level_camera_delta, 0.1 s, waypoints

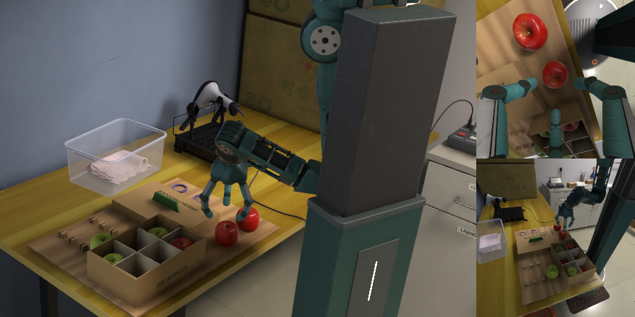R 42 862 1478, 0 100 0, -4 0 -100, 70, tips 0 -43 152, 37 21 152, -38 22 153. Base. Camera 1714, 4 44 90, 100 -9 0

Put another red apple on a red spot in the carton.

R506500506500505500501t500500500i500500500m500500500 B500500500
